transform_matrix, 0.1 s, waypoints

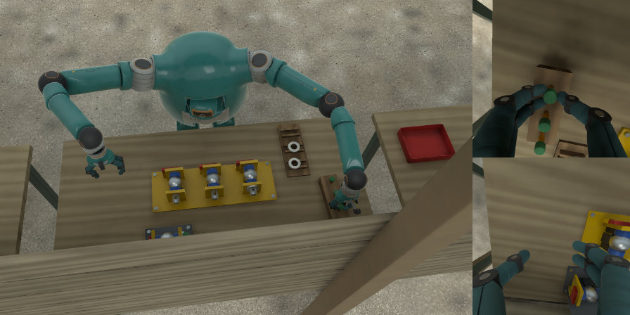R 424 -373 205, 0 0 -100, -19 98 0, 66, tips 0 -42 146, 12 41 147, -12 41 147. L 597 479 82, -1 3 -100, 18 -98 -3, 15, tips 0 17 146, 12 -16 147, -12 -15 147. Base. Camera 1164 -25 1558, -48 8 -87, 12 99 2
right matrix: -0.982 -0.187 -0.005 0.424 -0.187 0.982 -0.005 -0.373 0.006 -0.004 -1.000 0.205; gripper: 0.066; thumb: 0.000 -0.042 0.146; index: 0.012 0.041 0.147; middle: -0.012 0.041 0.147
left matrix: 0.984 0.177 -0.007 0.597 0.177 -0.984 0.032 0.479 -0.001 -0.032 -0.999 0.082; gripper: 0.015; thumb: 0.000 0.017 0.146; index: 0.012 -0.016 0.147; middle: -0.012 -0.015 0.147
base: 0.000 0.000 0.000

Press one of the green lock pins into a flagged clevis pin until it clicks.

right matrix: -0.982 -0.187 -0.004 0.424 -0.187 0.982 -0.001 -0.373 0.004 0.000 -1.000 0.204
left matrix: 0.985 0.174 -0.017 0.598 0.175 -0.984 0.035 0.480 -0.010 -0.037 -0.999 0.082; gripper: 0.000; thumb: 0.000 -0.003 0.137; index: 0.012 -0.001 0.141; middle: -0.012 -0.004 0.142
